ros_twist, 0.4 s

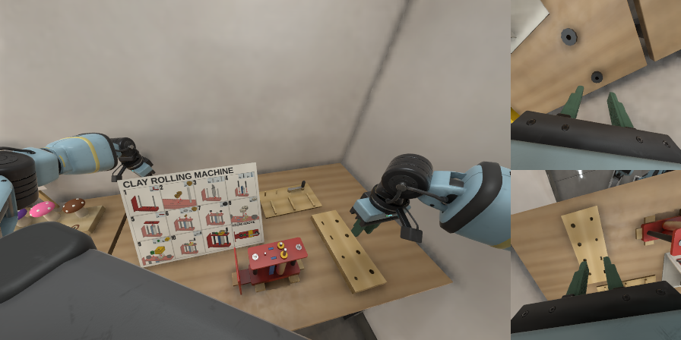R 464 -179 181, 1 1 -100, -51 86 1, 28. L 504 626 82, 19 -4 -98, 26 97 1, 44. Base. Camera 134 26 618, 72 24 -65, 31 -95 0

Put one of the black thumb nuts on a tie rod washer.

right_twist: {linear: {x: 0.000, y: 0.000, z: 0.000}, angular: {x: 0.00, y: 0.00, z: 0.00}}
right_gripper: {position: 0.028}
left_twist: {linear: {x: 0.000, y: 0.000, z: -0.125}, angular: {x: 0.00, y: 0.00, z: 0.00}}
left_gripper: {position: 0.044}
cmd_vel: {linear: {x: 0.000, y: 0.000}, angular: {z: 0.000}}
